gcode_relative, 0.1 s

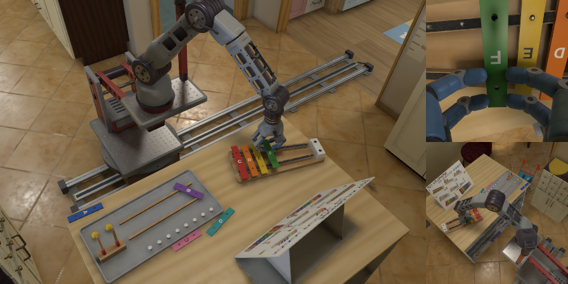R 824 221 60, 1 0 -100, -35 -94 0, 20, tips 18 -18 130, 18 18 130, -18 18 130, -18 -18 130. Base. Camera 1509 -539 1204, -54 39 -75, 56 83 2

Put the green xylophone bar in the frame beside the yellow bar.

G91 G1 X-1.2 Y-0.3 Z-3.2 A0.0 B0.0 C0.0 S5.5
